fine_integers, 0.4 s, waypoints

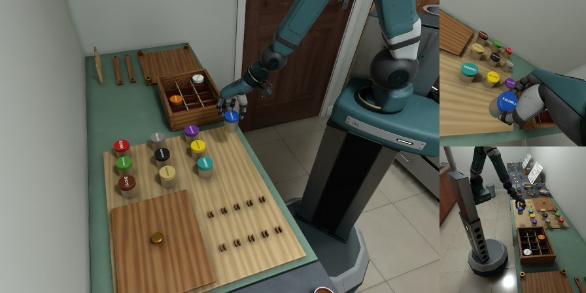R 255 -388 167, 0 1 -100, 41 -91 -1, 30, tips 15 15 125, 15 77 125, 6 44 67. Base. Camera 921 7 767, -60 -40 -70, -56 83 1
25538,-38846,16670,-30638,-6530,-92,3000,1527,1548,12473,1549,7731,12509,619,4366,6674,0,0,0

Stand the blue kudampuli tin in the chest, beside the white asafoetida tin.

16500,-50610,16686,-31247,-2727,71,1506,1561,2120,12394,1596,7174,12446,617,4367,6662,-2,-1,-1
